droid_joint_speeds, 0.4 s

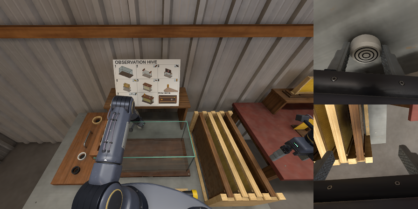R joints 21 6 -8 95 -18 69 -39, 361 -451 401, 0 0 -100, 24 -97 0, 110. L joints 4 74 -25 72 31 14 125, 615 302 24, 32 0 -95, 27 96 9, 51. Torso joints 574. Base. Camera 52 18 890, 69 16 -71, 23 -97 0

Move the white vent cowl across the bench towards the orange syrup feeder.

[0.00, 0.00, 0.00, 0.00, 0.00, 0.00, 0.00, 0.00, -0.04, -0.22, 0.02, 0.28, -0.01, -0.05, -0.06, 0.62, 0.000, 0.000, 0.000, 0.000]
